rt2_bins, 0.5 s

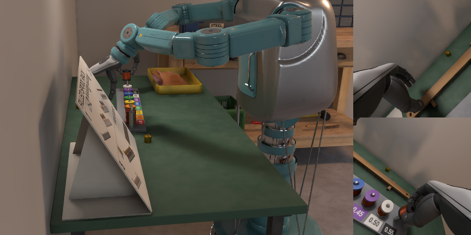R 563 -224 100, 7 -1 -100, 99 -15 7, 26, tips 16 26 124, 22 66 125, 4 68 125. L 671 109 105, 3 0 -100, -99 10 -3, 48, tips 15 -16 125, 22 -78 125, 4 -78 126. Base. Camera 691 1512 535, -18 -92 -34, -98 18 3

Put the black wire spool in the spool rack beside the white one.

0 127 128 118 128 128 128 226 128 128 128 128 128 128 128 128 128 128 128 128 128 128 128 128 128 128 128 128 128 128 128 128 128 128 128 128
